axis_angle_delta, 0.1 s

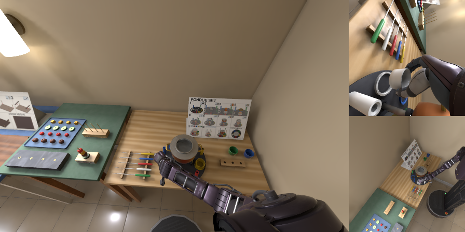R 461 -58 83, 31 -38 -87, 76 65 -1, 50, tips 13 8 105, 20 71 105, 5 71 105, -8 35 48, -18 35 44. Base. Head -17 47. Camera 127 -25 821, 65 -20 -73, -29 -96 0

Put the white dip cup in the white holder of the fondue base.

position: 0.0 -1.5 -1.6; rotation: 0.77 -0.56 0.30 0.2; gripper: 3.5; thumb: 0.0 1.1 -0.1; index: 0.0 -0.5 0.0; middle: 0.0 -0.5 -0.1; ring: -0.1 0.1 -0.1; little: 0.0 0.1 -0.1
base: 0.0 0.0 0.0
